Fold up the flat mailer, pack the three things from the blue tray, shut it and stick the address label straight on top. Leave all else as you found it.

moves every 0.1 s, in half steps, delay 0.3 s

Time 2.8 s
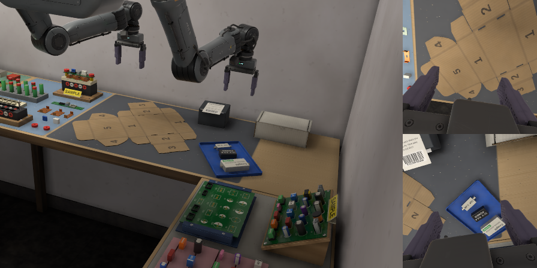C525 R548634632500600500595500469094e500590557 L438628667500600500595500469094e383589597

R500540500e500540500 L500540500e500540500
R500538500e500540500 L500538500e500540500
R500536500e502540500 L500536500e500540500
R500530500e504540499 L500530500e500540502
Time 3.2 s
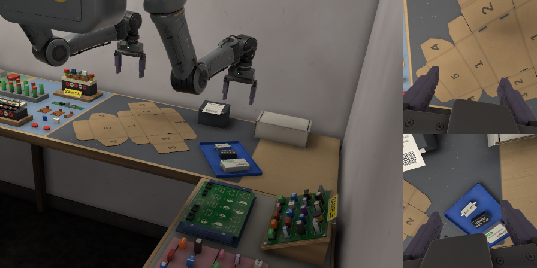C525 R548643632500600500595500469094e500599557 L438637667500600500595500469094e383599597

R500516500e504528499 L500518500e500528502
hold
hold
hold
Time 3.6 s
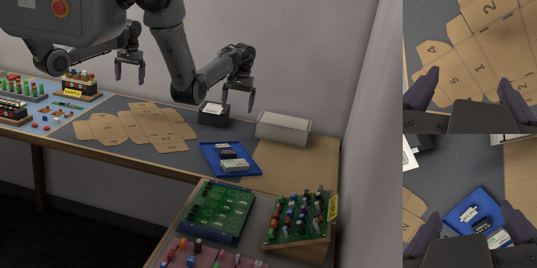C525 R548650632500600500595500469094e501607557 L438643667500600500595500469094e383607597

hold
R500502500
R486502498508500489460 L488500514511500492460
R457502496522500470460 L469502535529500479460
R432508492530500461460 L452510542538500472460
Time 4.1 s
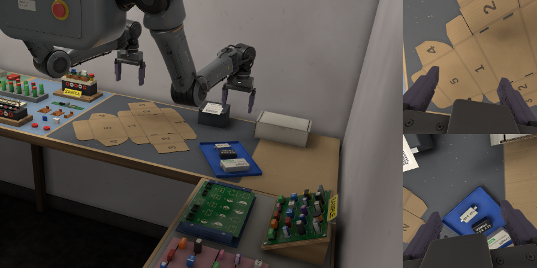C525 R548649632500600500595500469094e501607557 L438643667500600500595500469094e383606597

R432512494532500459500 L454518541540500470500
R441510499530500459460 L464522544542500469500
R439514497529502467460 L464528544540502474460
R426530495527510502460e469510442 L456546545528512498460
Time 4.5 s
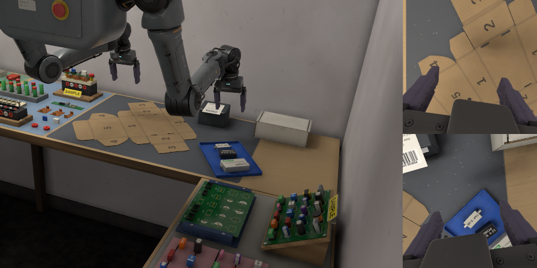C525 R538650631522596517593484468076e496614537 L431644674516596521594492468090e375613586

R419546496522518539460e364530470 L455564547514522522460
R427546499516520550500e326526500 L459560547503524534460
R446538494511518543500 L469550533497520535500
R473522494506510527500 L484530517496512525500
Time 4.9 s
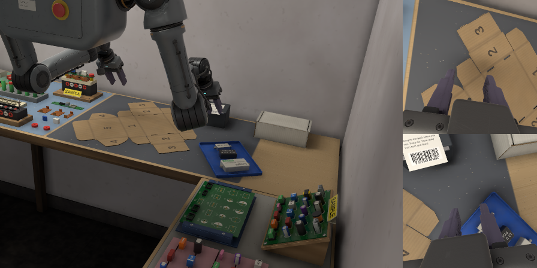C525 R523655630533588534589482458018e489616524 L423653684526587541591492460033e369615582

R490510498
L500502500
hold
hold
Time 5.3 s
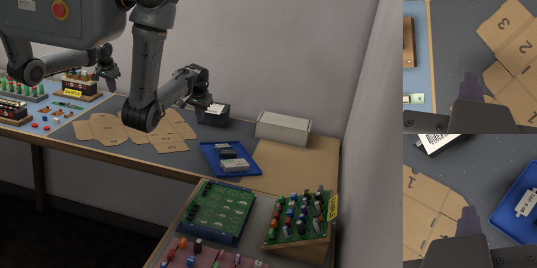C525 R513662629512592538585510449000e466617528 L416662690512592538585510449000e364613592

hold
hold
R500498502 L502498500
hold
